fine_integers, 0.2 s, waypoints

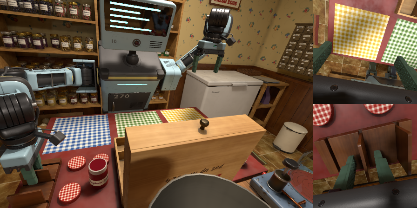R 605 -358 62, 0 0 -100, 100 -2 0, 32. L 408 287 321, 0 0 -100, 0 -100 0, 110. Base. Camera 978 -168 468, -83 34 -45, 32 94 11
60496,-35807,6217,-22387,-22029,-24,3230,40791,28690,32076,31412,2,3,11000,0,0,0

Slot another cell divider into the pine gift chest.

60562,-35783,5563,-22375,-22066,-51,3230,40774,28684,32076,31412,4,1,11000,-16,-27,0
